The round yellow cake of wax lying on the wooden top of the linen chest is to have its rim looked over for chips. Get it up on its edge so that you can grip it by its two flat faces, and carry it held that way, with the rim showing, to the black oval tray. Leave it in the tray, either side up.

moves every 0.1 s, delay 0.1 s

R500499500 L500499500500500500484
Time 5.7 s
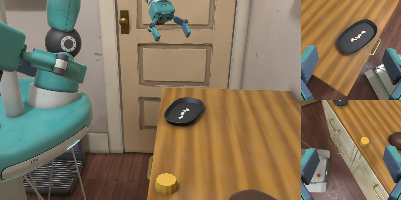C524 R465539362553555564581489443096e381491370 L519560497532561427408501460096e448481514

L500499491500501500500
L501500476499503500500
L501502461499506500500
L502503453499507500500
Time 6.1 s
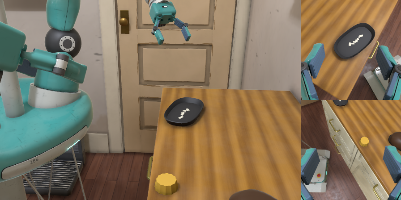C524 R465539362553555564581489443096e381491370 L519560490530560426407501463080e447481514

L502503449499508500500
L501504448499508500500
L500505448498508500500
L500506448498509500500
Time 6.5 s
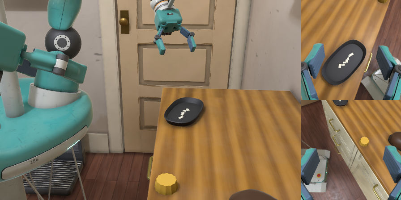C524 R465539362553555564581489443096e381491370 L520562468521559422403500474080e450482516

L500507448498509500500
L499508448498509500500
L498509448498510500500
L498509448498510500500
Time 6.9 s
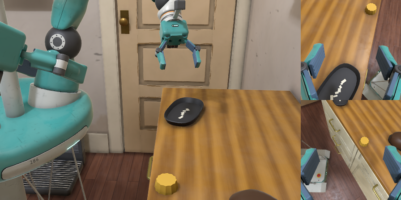C524 R465539362553555564581489443096e381491370 L519566445509558419401499488080e461485514

L498511449498511500500
L497513449498511499500
L496515450498512499500
L495516451497512500500
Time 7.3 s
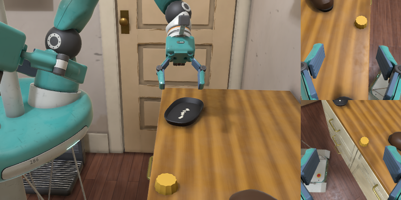C524 R465539362553555564581489443096e381491370 L518572423496556417400499505080e476490505

L494517454497512500500
L493519458498512500500
L492519463498512500500
L492518469498511500500
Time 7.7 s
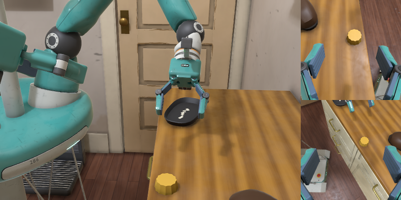C524 R465539362553555564581489443096e381491370 L515580403480554418403499523080e488498491

L492517475498509500500
L492515480498508500500
L495510487499506500500
hold
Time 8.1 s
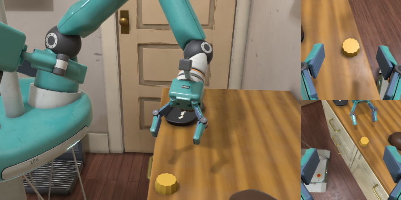C524 R465539362553555564581489443096e381491370 L511587393469552420407500536080e496506480

L499499500
hold
hold
L500499500
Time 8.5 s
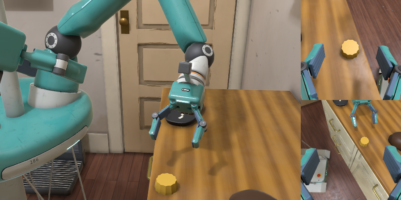C524 R465539362553555564581489443096e381491370 L511588392468552421407500537080e496508479

hold
L500498500
hold
hold
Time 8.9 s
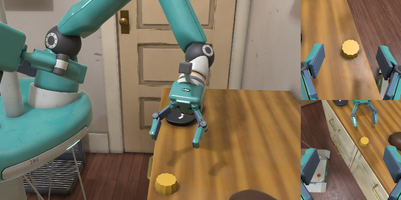C524 R465539362553555564581489443096e381491370 L511588392468552421407500537080e496508478

L499500500
L496509494502500499500
L493520487504500498500
L493525484504500498500
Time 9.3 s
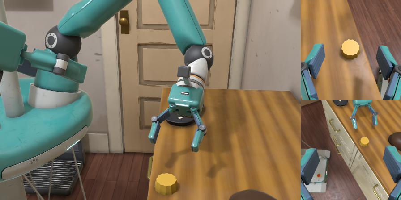C524 R465539362553555564581489443096e381491370 L510591390468554422407500537080e497508477

L494524485504500498500
L495520489
R499498501 L495516491502500499500
L496513493
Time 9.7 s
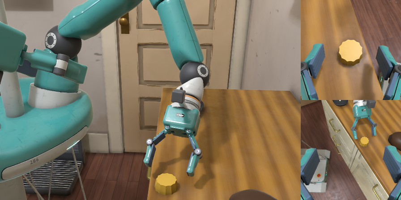C524 R465539362553555564581489443096e381491370 L508601384469558424407500538080e499514470

L497510495
L499504497
hold
hold
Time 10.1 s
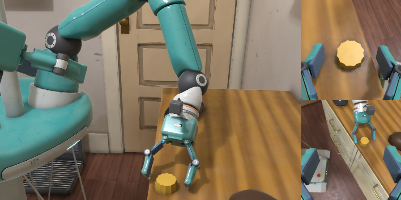C524 R465539362553555564581489443096e381491370 L507605382470559425407500538080e500517467

L499499501
hold
L500499501500500500460
L500500500500500500460
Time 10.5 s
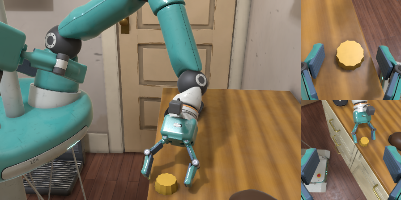C524 R465539362553555564581489443096e381491370 L507605382470559425407500538080e500517467

L500501500500500500460
hold
L500499501500499500466
hold
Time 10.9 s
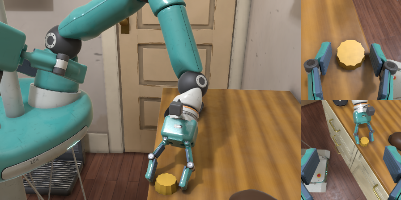C524 R465539362553555564581489443096e381491370 L507606382470559425407500538053e500517467

L499498500
hold
hold
hold
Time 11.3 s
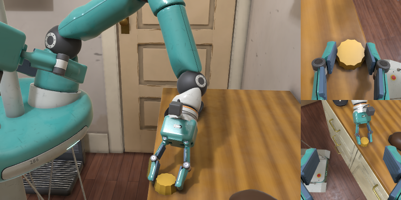C524 R465539362553555564581489443096e381491370 L507606382470559425407500537045e500517467

hold
hold
hold
L499498501
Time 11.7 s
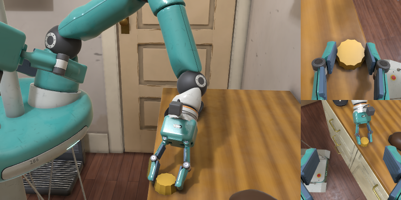C524 R465539362553555564581489443096e381491370 L507606382470559425407500537045e500517467

hold
hold
hold
L500496500501503496500
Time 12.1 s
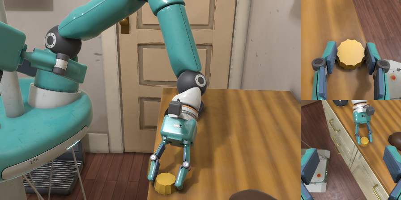C524 R465539362553555564581489443096e381491370 L507605382470559425407500537045e500517467

L499494500503506492500
L499493500505508489500
L499494500506509487500
L500494500507509486500
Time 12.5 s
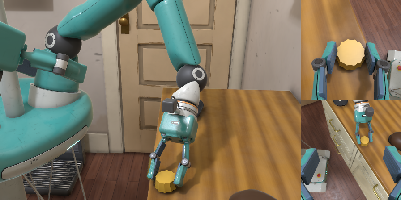C524 R465539362553555564581489443096e381491370 L507604382472566431411510545045e498514466

L500494499507509486500
L500494499506509485500
L501495500506510485500
L501496500507510486500
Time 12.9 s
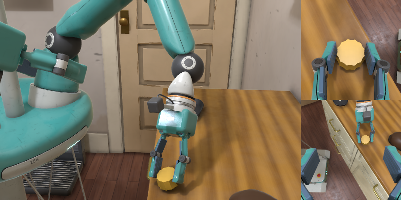C524 R465539362553555564581489443096e381491370 L507602382479578441422523559045e493510464

L501496500507509486500
L501496500506509485500
L501496500506510485500
L502496500507510486500
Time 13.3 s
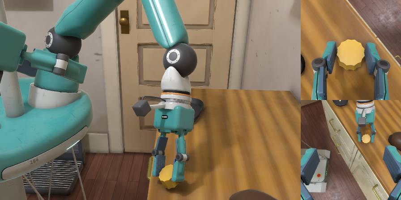C524 R465539362553555564581489443096e381491370 L508601382489586451438532571045e489507462

L503497500507509486500
L502498500507509485500
L502498500506509485500
L502497500506510485500
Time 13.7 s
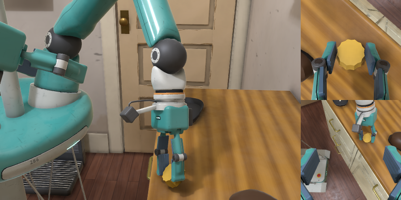C524 R465539362553555564581489443096e381491370 L509600382502592461456536582045e485505459

L502498500507510485500
L502499501507509486500
L502499501506509486500
L502499501506510485500
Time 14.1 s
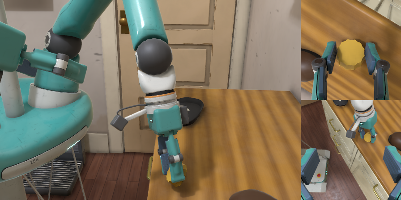C524 R465539362553555564581489443096e381491370 L510600381517593468476535591045e482504456

L502500501507510485500
L502500500507509485500
L502501500506509485500
L501501500506510486500
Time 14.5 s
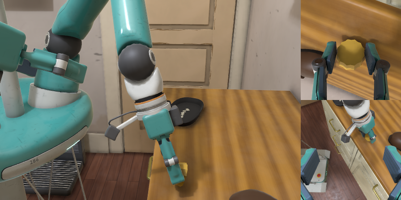C524 R465539362553555564581489443096e381491370 L511600381533590473497529596045e478503453

L501502502507510486500
L500502501507509485500
L500502501506509485500
L500502501506510485500
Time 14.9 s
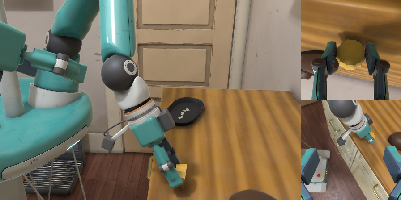C524 R465539362553555564581489443096e381491370 L511602382549584476516519597045e476504449

L500503501506510486500
L500504501506508487500
L499504501505507488500
L499503501504506491500
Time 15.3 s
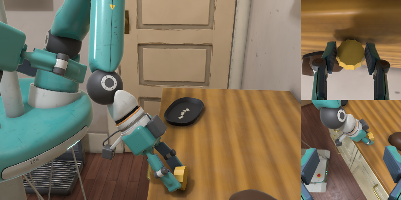C524 R465539362553555564581489443096e381491370 L512604382562575475532505595045e474506445

L500502500503504494500
L500501500501502497500
hold
hold
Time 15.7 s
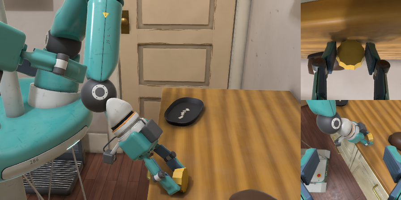C524 R465539362553555564581489443096e381491370 L511605382566570474537500593045e473508442

L499500501500500501531
hold
hold
hold
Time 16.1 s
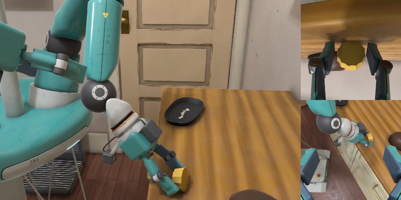C524 R465539362553555564581489443096e381491370 L511605382566571474537500593056e473508442

L500498500
hold
hold
L499497501498497503500
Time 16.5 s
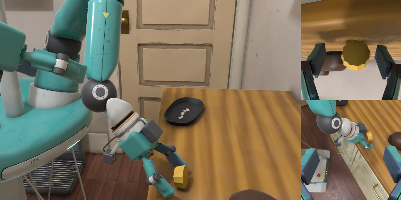C524 R465539362553555564581489443096e381491370 L511605382566571474537500593076e473508442

L498495501495494506500
L499494501493491509500
L499494501492490511500
L499494500492489512500
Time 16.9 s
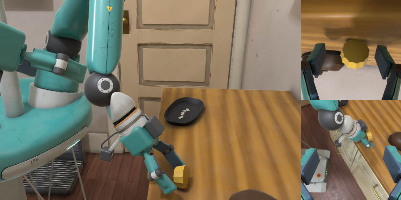C524 R465539362553555564581489443096e381491370 L511604382561575475527511596076e474506444

L499494500492489512500
L500494501491489512500
L500495501491488513500
L501495501492488513500
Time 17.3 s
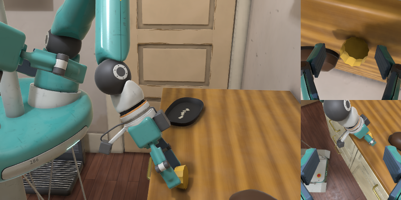C524 R465539362553555564581489443096e381491370 L511602382550582474507526596076e475504448

L501496501492489512500
L501496501492489512500
L501497501492489513500
L501497501492489513500
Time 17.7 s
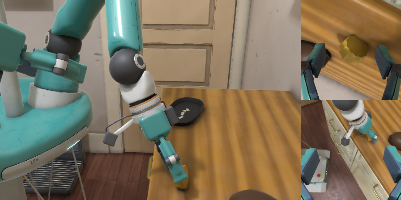C524 R465539362553555564581489443096e381491370 L511601383539588472484537592076e477503452

L501497501493489512500
L501497501493489512500
L502498502493488513500
L502498501493488513500
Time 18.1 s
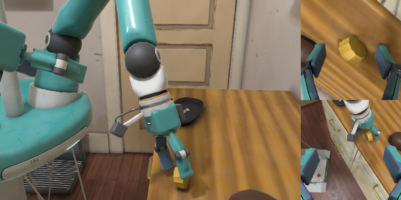C524 R465539362553555564581489443096e381491370 L512600383527591467462541583076e480502456

L501499501493488513500
L501499501493489513500
L501499502493489513500
L501499501493488513500
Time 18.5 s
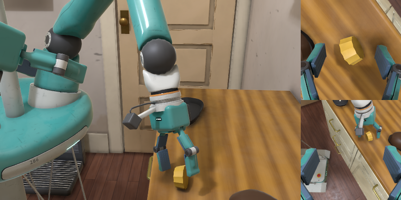C524 R465539362553555564581489443096e381491370 L513600383515591462440539570076e483503459

L501500501494488513500
L501500501494488513500
L501501501494488513500
L501501500494489513500
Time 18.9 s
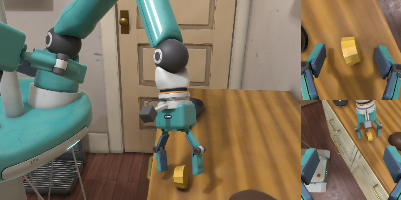C524 R465539362553555564581489443096e381491370 L514601384505589455422531554076e486504461

L500501500494489513500
L500500500495490511500
L500500500496492509500
L500500500498496505500
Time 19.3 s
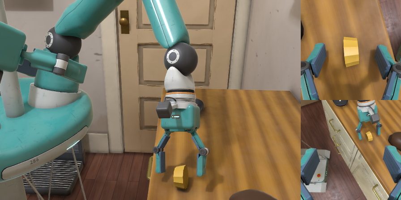C524 R465539362553555564581489443096e381491370 L514601383497586449410520539076e489506463

hold
L499498500500500500500
hold
L499498501500499500460
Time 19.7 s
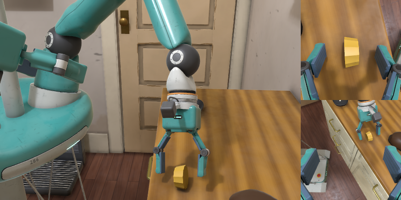C524 R465539362553555564581489443096e381491370 L514602383495585448409517537076e490507463

L499498505500496500460
L499497507500493500460
L500497506500494500500
L500498502500497500460
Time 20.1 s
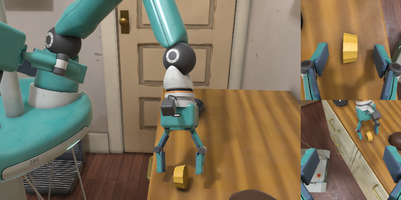C524 R465539362553555564581489443096e381491370 L514601385499585447406517530064e490506465

L500499500500499500460
L499499500500500500470
hold
hold
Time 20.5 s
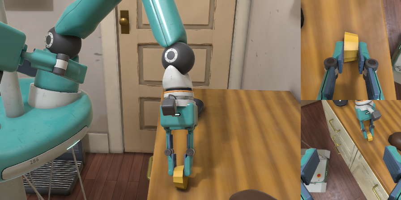C524 R465539362553555564581489443096e381491370 L514601385499585447406517529019e489505465

hold
L500489506500501499494
L501478512500502498500
L503474523498505496500
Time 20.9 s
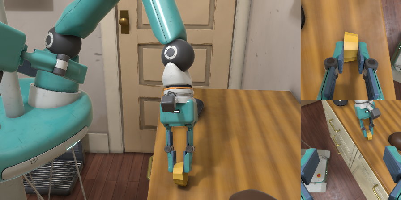C524 R465539362553555564581489443096e381491370 L514598387500585447406518530019e489504466

L503477533497509494500
L505481540496512492500
L505485543495513490500
L505489543495514489500
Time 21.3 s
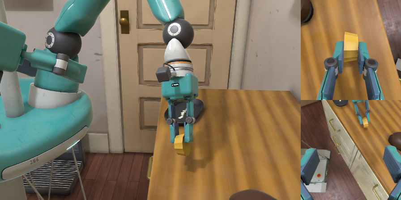C524 R465539362553555564581489443096e381491370 L516589401501582443414529541019e485497479

L505492542496514488500
L505494542496514488500
L504495541495514487500
L504496541495514487500
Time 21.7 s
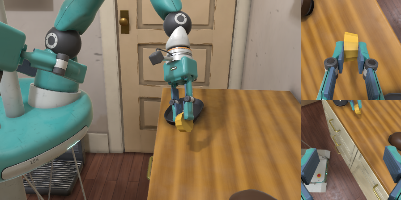C524 R465539362553555564581489443096e381491370 L519586420502577436430547554019e482493494

L504498540496514487500
L505499540496513487500
L505501540496513486500
L505502540496513486500
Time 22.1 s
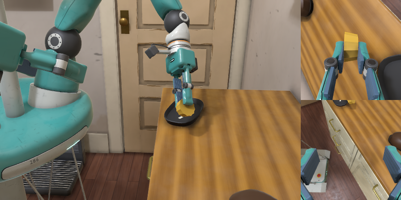C524 R465539362553555564581489443096e381491370 L521586437504571430452563561019e479492505

L504503539496512486500
L504506538496512486500
L504508537497511486500
L504510533497510487500
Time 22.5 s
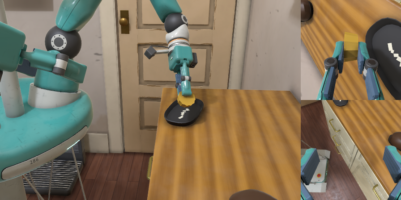C524 R465539362553555564581489443096e381491370 L523588454505565425477574563019e478493512

L503512527497508489500
L502515519498506493500
L501515512499503495500
L500509505
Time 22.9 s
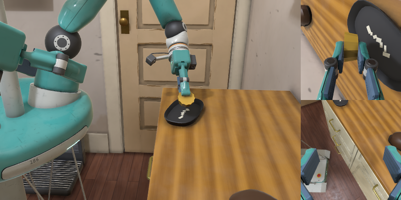C524 R465539362553555564581489443096e381491370 L525594465506561421494579561019e482498518

L500502502
hold
L500499500
hold
L499499500500501500500
